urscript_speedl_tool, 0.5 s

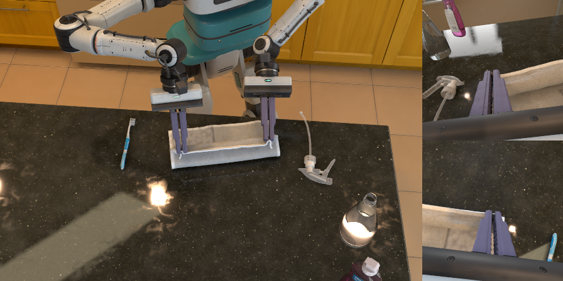R -83 1161 861, 7 88 -48, -99 0 -14, 5. L 151 1163 900, 0 38 -93, -100 0 0, 4. Camera 2158, 0 80 61, 100 0 0

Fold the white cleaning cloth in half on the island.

speedl(in_tool([-0.061, 0.002, -0.023, 0.00, 0.16, 0.00]), a=5) # right
rq_move(247) # right
speedl(in_tool([-0.029, 0.011, -0.055, 0.01, 0.15, 0.00]), a=5) # left
rq_move(247) # left
